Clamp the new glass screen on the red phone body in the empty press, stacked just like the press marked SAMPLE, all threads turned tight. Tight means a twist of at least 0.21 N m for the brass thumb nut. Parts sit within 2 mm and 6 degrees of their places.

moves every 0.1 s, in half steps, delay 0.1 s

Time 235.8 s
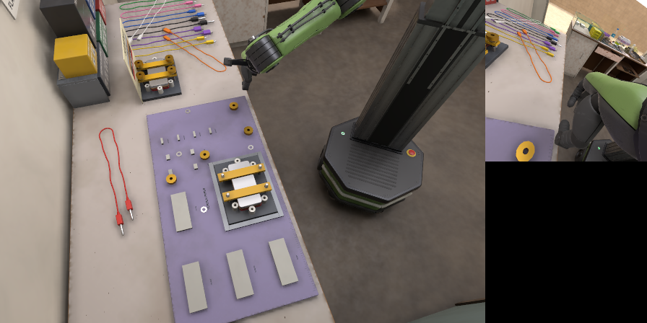C560 R504665420486599502500498600016t517525607i517568607m507544574r490541566e568610438

hold
hold
hold
hold
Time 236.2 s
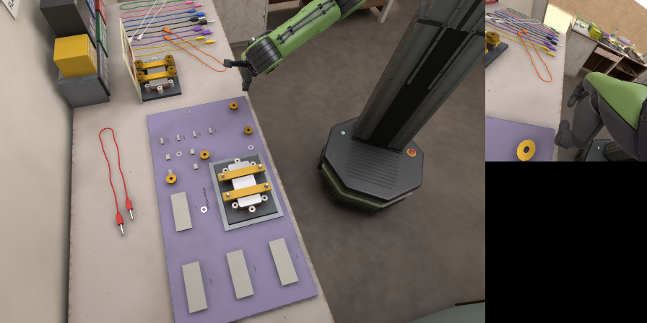C560 R504666418486599502500497600016t517525607i517568607m507544574r490541566e568610438

hold
hold
R499500496500496500500t500501500i500499500
R501498494499492498500t500504499i500497499m500500498r500500499
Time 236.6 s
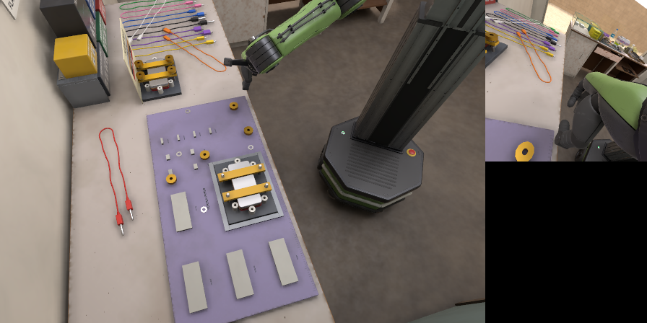C560 R504666419486599502500498600016t517525607i517568607m507544574r490541566e568610438

R503500491499488498500t500502500i500499500m499500500r500499500
R503500483497482499500t500504499i500497499m500500498r500500499
R503500476497474499500t500499500i500500501m500500501r500500501
R502500472496466498500
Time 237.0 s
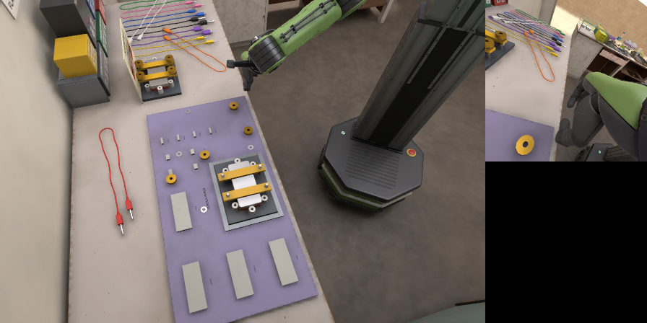C560 R505666417487599500491499600012t517528606i517567607m506543574r490540565e569611439

R504500471498464497500
R503500469498462497500i500501500
R502502467498462497500
R502502467498462497500
